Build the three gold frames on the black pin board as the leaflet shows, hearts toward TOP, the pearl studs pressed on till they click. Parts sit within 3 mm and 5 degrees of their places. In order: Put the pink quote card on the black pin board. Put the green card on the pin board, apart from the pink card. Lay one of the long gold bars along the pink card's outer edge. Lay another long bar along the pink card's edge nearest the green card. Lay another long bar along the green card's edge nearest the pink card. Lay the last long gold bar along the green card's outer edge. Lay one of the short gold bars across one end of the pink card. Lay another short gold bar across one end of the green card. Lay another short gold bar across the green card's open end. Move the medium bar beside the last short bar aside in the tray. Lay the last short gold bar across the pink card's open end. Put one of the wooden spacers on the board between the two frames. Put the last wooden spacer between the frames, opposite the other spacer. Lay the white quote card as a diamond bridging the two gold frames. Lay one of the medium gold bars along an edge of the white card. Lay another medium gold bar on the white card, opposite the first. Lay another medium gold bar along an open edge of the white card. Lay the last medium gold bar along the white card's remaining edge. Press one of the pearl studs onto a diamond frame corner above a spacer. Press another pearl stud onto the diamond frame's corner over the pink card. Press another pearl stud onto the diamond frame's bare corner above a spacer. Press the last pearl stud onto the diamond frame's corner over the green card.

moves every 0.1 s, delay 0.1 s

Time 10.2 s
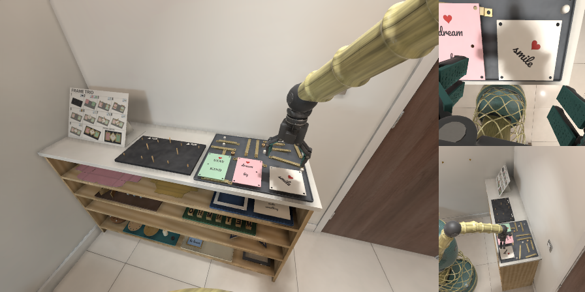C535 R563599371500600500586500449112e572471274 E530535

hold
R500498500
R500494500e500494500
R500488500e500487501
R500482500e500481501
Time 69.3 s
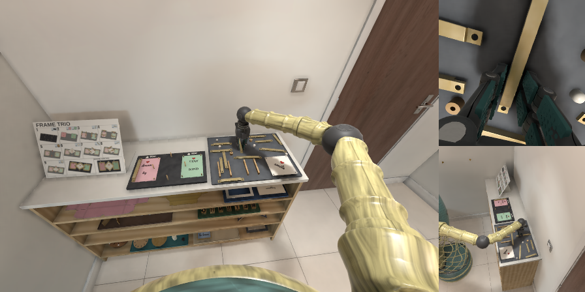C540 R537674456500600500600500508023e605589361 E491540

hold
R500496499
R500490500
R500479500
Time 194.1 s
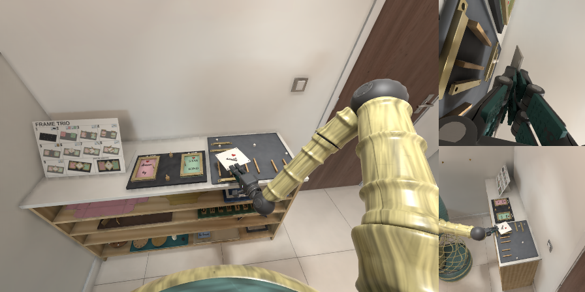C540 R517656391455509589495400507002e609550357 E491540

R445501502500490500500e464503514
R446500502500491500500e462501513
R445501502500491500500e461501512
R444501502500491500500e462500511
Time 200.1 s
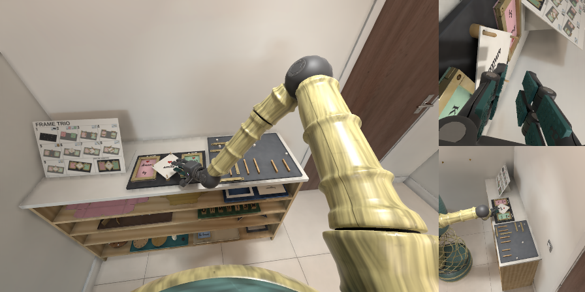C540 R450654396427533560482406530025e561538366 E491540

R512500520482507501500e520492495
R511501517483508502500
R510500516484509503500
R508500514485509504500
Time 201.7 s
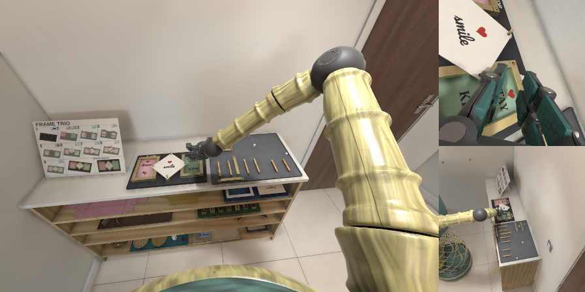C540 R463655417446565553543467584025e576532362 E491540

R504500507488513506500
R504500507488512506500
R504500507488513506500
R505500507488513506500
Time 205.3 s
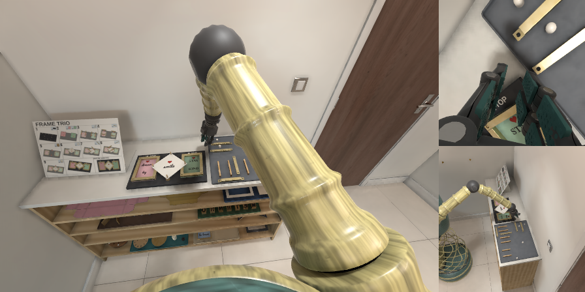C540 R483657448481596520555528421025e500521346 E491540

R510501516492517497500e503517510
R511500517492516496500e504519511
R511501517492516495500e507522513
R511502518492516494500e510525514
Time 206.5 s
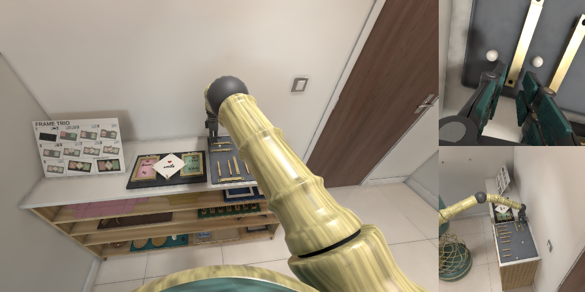C540 R493665463501600500510500401025e506549359 E491540

hold
hold
R500504499
R500509498499501500500
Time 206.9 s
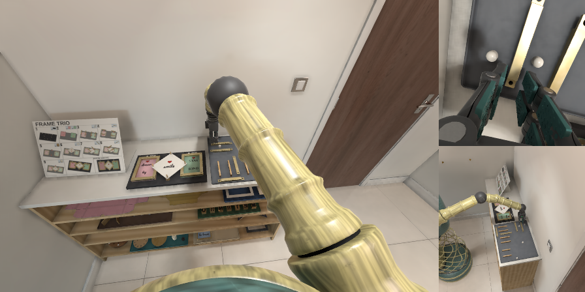C540 R493666464501600500510500401025e506549359 E491540

R500512498
R500513500
R500510500
R500508500
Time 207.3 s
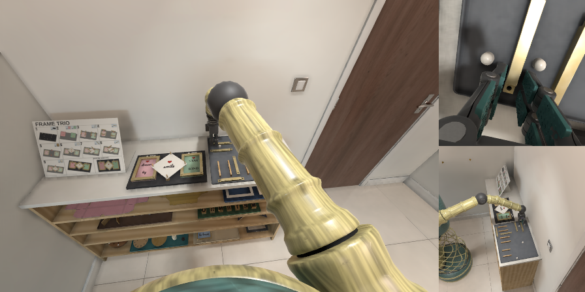C540 R493671463501600499510499400025e506553360 E491540

hold
R500502499
R500500499500500500475
hold
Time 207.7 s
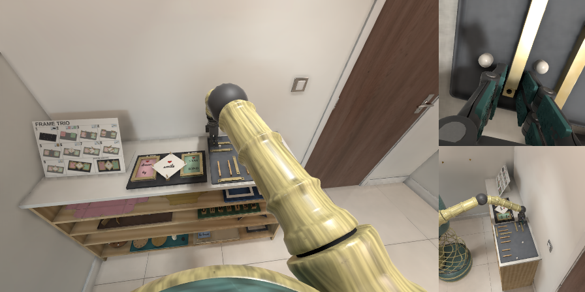C540 R494673463501600499510499400025e507554360 E491540

hold
hold
R500498500
R500493500
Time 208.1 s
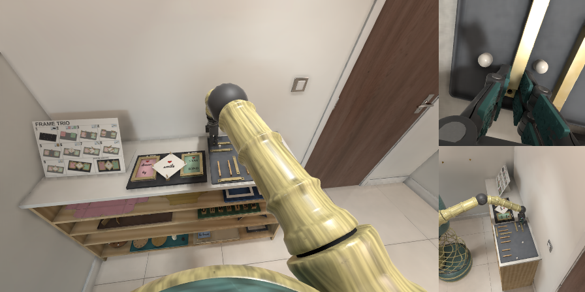C540 R494673463501600499510499400015e507554360 E491540

R500486500
R499474500500499500500
R499465499500498500500
R497467496500495500500
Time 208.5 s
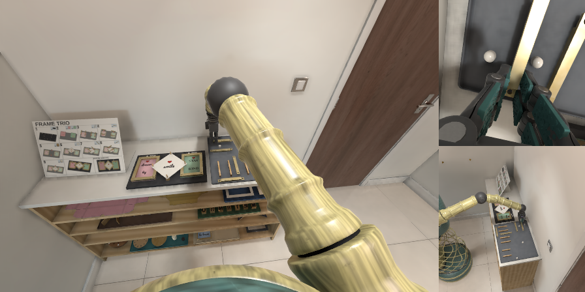C540 R493665463501600500511500401015e506550359 E491540

R494475493500491500500
R492483490499487500500
R490488488499484500500
R489492487500483500500e504483496
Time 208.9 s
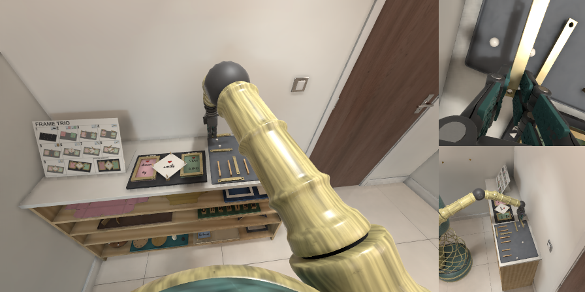C540 R491656460500600500523499403015e506539356 E491540

R489495487500482500500e508485499
R490498487500481500500
R489500487499481500500
R488499487500482500500
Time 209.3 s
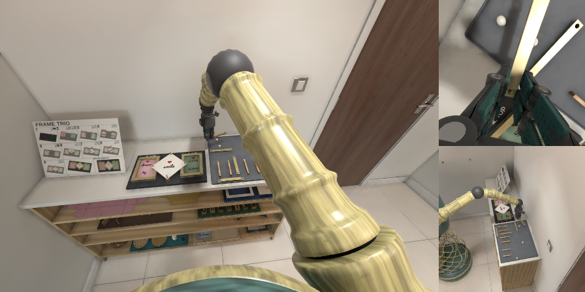C540 R486654454501600500552499415015e507533354 E491540

R489498487500482500500
R489499486500482500500
R489499487499482500500
R488499487499482500500
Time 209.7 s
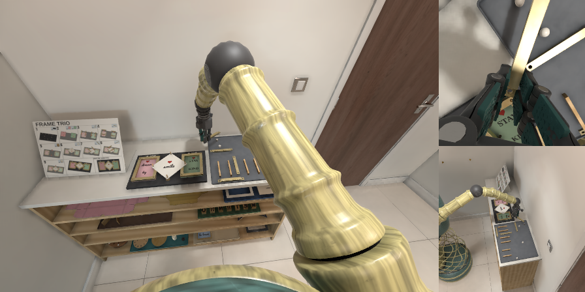C540 R481653448501600500574499432015e506528353 E491540

R489500487500482500500
R489500487500482500500
R490499487500482500500
R489498487500482500500
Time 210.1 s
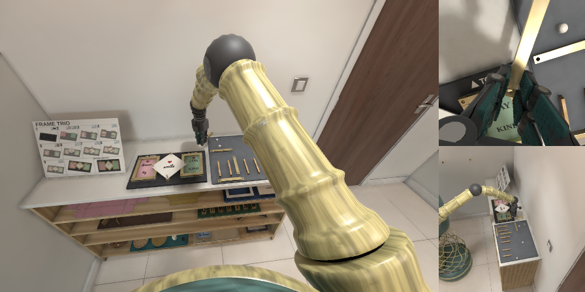C540 R476653443501600500588499452015e506525351 E491540

R489499486499481500500
R488500486499481500500
R489499487500482500500
R489499487500482500500
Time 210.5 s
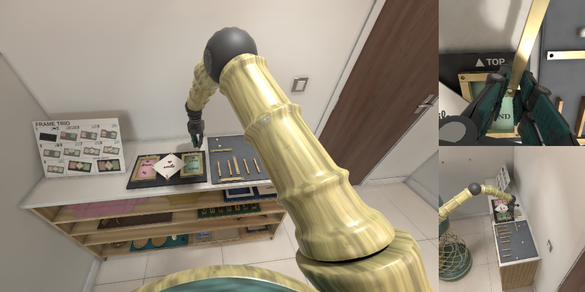C540 R471653437501600499598499483015e507522350 E491540

R489499487500482501500
R489500487500482500500
R489499487499482500500
R489499486499482500500
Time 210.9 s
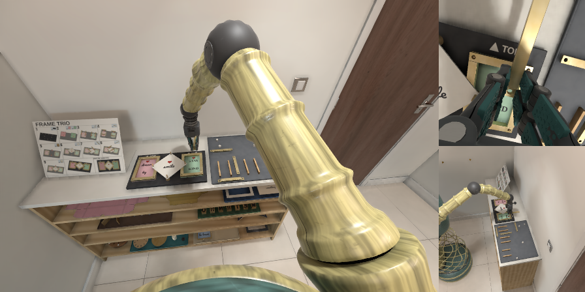C540 R466653431501600500599499511015e507519348 E491540

R489499486500481500500
R489499487500481500500
R488499487500482501500
R489500487500482500500
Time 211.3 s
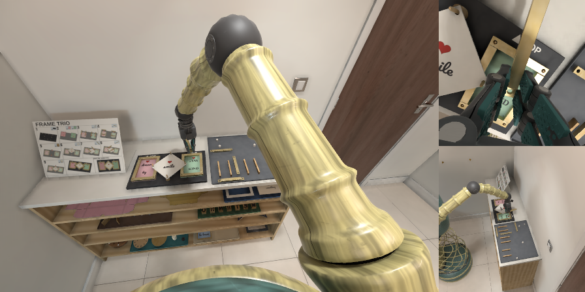C540 R461653425501600500592499538015e508517348 E491540

R489499487500482500500
R488499486499482500500
R488500487499482500500
R490502488500483500500
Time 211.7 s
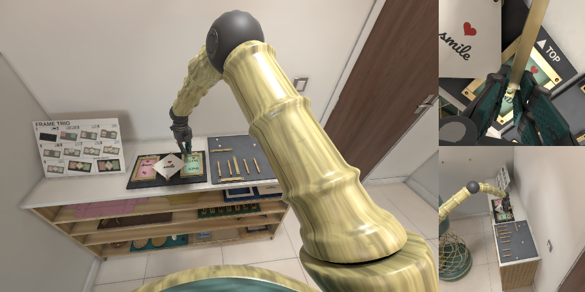C540 R456652420501600499578500562015e508516347 E491540

R491504489500485501500
R493507491500488501500
R496510494500492500500
R498513498
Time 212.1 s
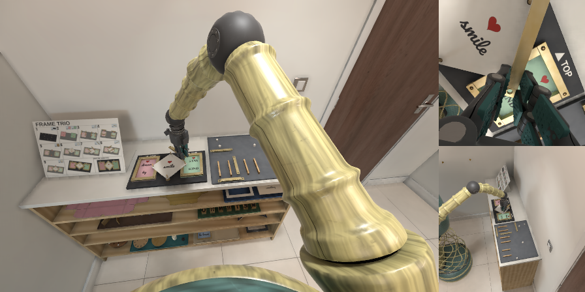C540 R452655415501600499563500577015e509516347 E491540

R499513500
R500508500
hold
hold
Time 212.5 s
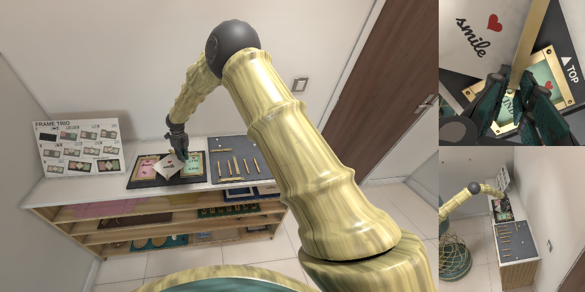C540 R452659415501600499562500578015e508519348 E491540

hold
R500502500
R500503500
R500504499
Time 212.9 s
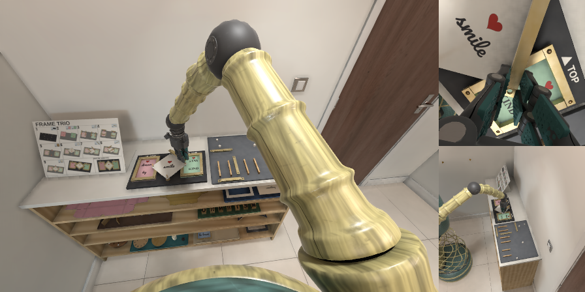C540 R452660415501600500562500578015e508519348 E491540

R500505499
R500508499
R500510500
R500511500
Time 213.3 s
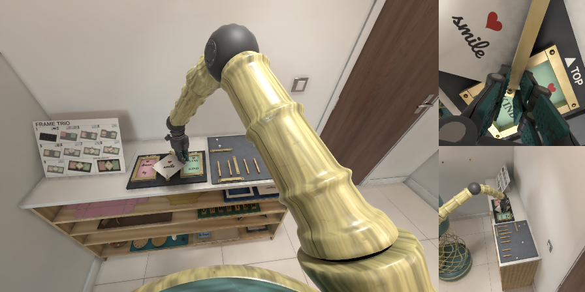C540 R452663415501600500562500578015e507521349 E491540

R500509500
R500505499
hold
R500500500
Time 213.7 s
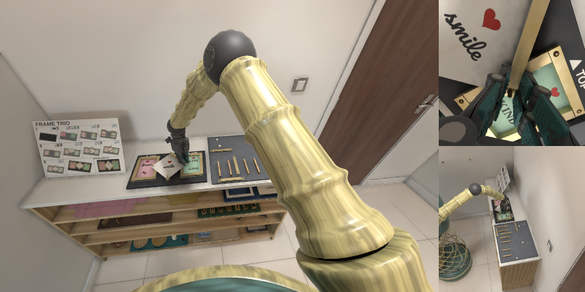C540 R452666415501600500562500578015e506523350 E491540

hold
R500500500500500500510
R500500500500500500509
hold
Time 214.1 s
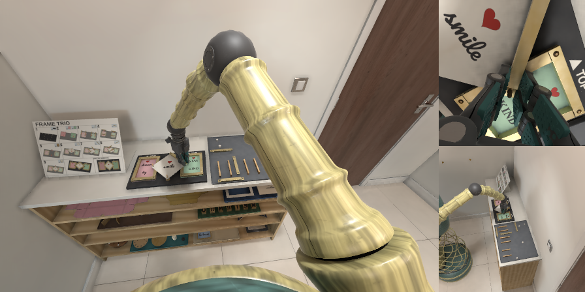C540 R452666415501600500562500578022e506523350 E491540

hold
R500498499
R500493499
R500486500
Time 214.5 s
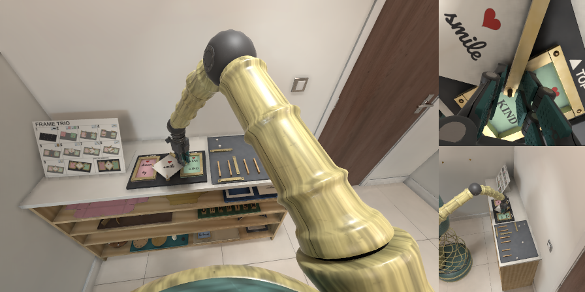C540 R452665415501600499562500578025e506523350 E491540

R501477499500499500500e509485496
R505471498500498500497
R514475496500496500500
R523484493500493500500
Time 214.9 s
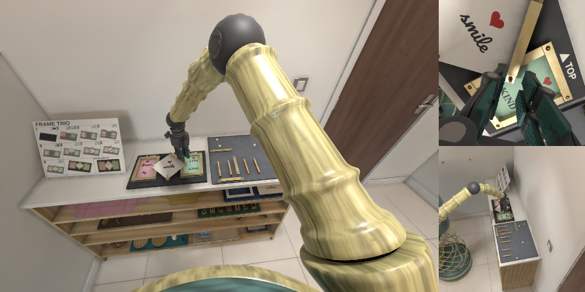C540 R454655414501600500560500580021e510517348 E491540

R535494489500489500500
R545499486500487500500
R550502483499485500500
R552502483499484500500
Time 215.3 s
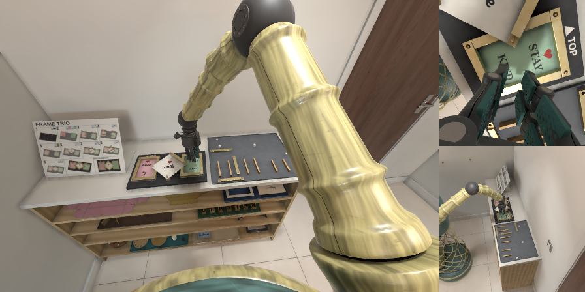C540 R470653409500600500546499589022e521508347 E491540

R552503483500484500500
R553502483500485499500
R553502482499485499500
R552502483499484500500
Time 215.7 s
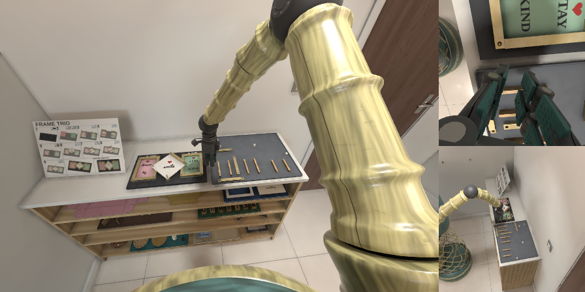C540 R493654401500600500523500597022e539501347 E491540

R552503484500484500500
R551503484500485499500
R546503484500486499500e540496495
R540506486499488500500e536500497
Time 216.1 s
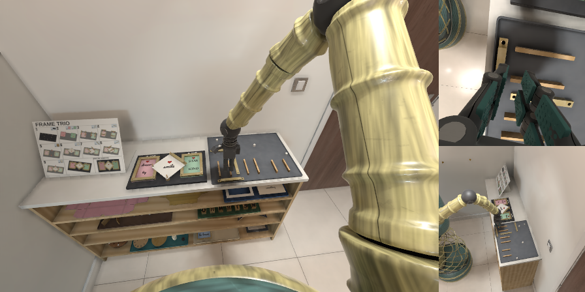C540 R513655395500600500502500600022e557497345 E491540

R528512491499492500500e520505502
R514517495500495499500e505509507
R504518498e496511508
R500515500e493510507
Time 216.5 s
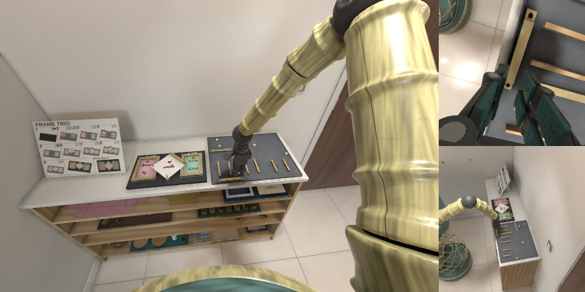C540 R526662390500600500488500599022e567499345 E491540

R500508500e495505504
Re497501502
hold
R499500500
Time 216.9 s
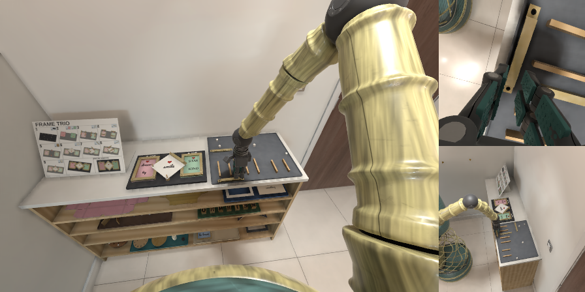C540 R526665390500600500488500599022e566502347 E491540

hold
R499500500
R499502500
R499507500
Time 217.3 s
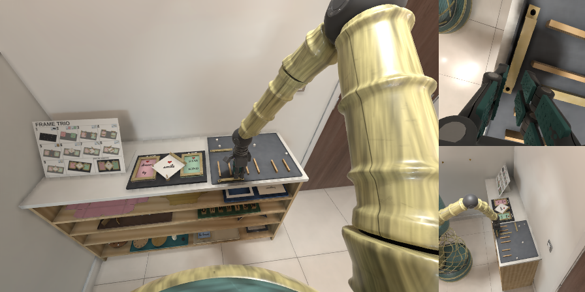C540 R526665390500600500488500599022e565502347 E491540

R501511500
R501513500
R500512500
R499511499
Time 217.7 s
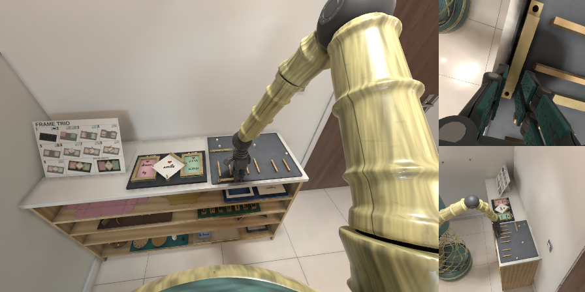C540 R526670390501600500488500599022e564505349 E491540

R500507499
R500503500
hold
R500500500
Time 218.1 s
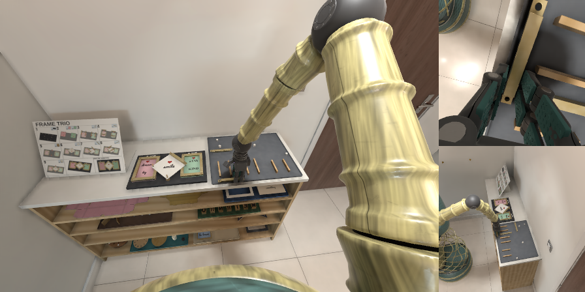C540 R526672390500600500488500599022e562507351 E491540

R500500500500500500478
hold
hold
hold
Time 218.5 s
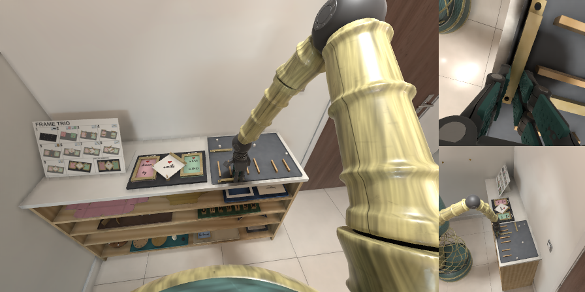C540 R526672390500600500488500599015e563507351 E491540

hold
hold
R500494500
R500486500
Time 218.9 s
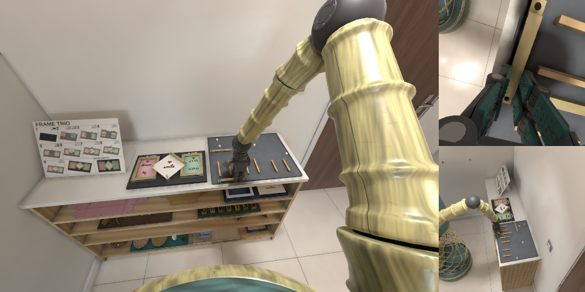C540 R526672390500600500488500599015e563507351 E491540

R499474500
R497465499
R491466500500502500500
R483473500499504500500
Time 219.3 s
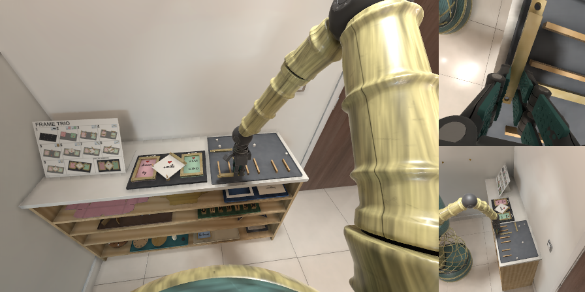C540 R525660390500600500489500599015e566500346 E491540

R470484501499507500500
R458491502500510500500
R450496501500511499500
R447498500500512500500
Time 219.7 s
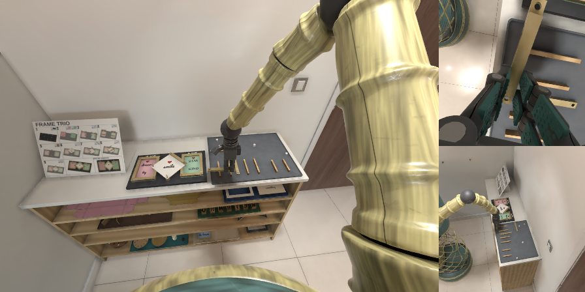C540 R511653391500600500501500600015e559495343 E491540

R447499501500512501500
R447499502500512501500
R446499501500513500500
R446498500501512500500
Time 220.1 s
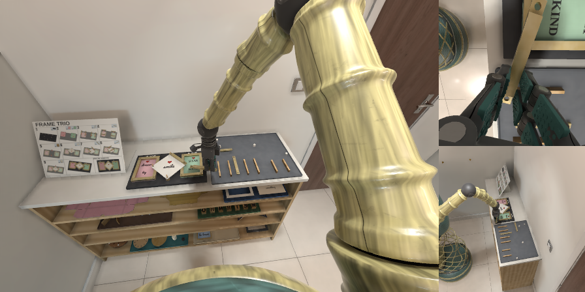C540 R487653392501600499520501598015e539497343 E491540

R445498500501512500500
R446498501500512501500
R447499502500512501500
R447499502500512501500e464512494
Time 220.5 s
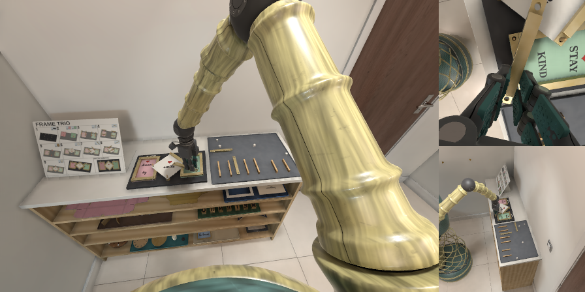C540 R466652392501600500535500593015e519500341 E491540

R446499500500513500500e463513493
R448498501501513500500e465514493
R452499501501511501500e475516499
R458501500500509501500e487519506
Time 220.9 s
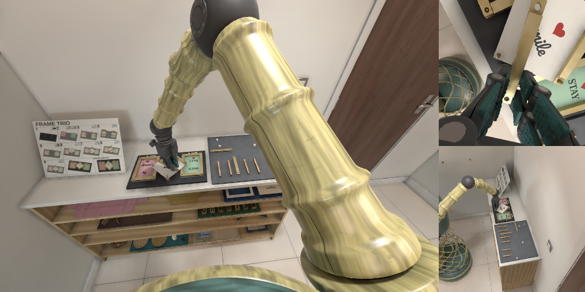C540 R443651393501600500553500585015e503506338 E491540

R472507501500507501500e496519511
R484513501500504501500e501519513
R493515500e505516513
R498513499e503512509
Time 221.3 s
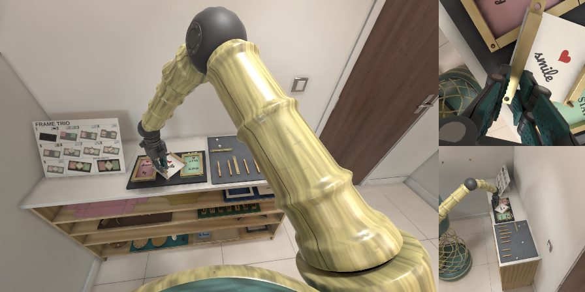C540 R430654393501600499562500579015e499514342 E491540

R500507500e501506504
R501503500e500502501
hold
hold
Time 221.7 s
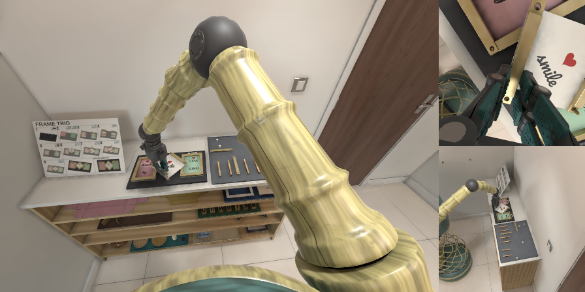C540 R429658393500600500562500579015e500517344 E491540

R500501500
R500502500500501499500
R500504500
R500505500
R500508500
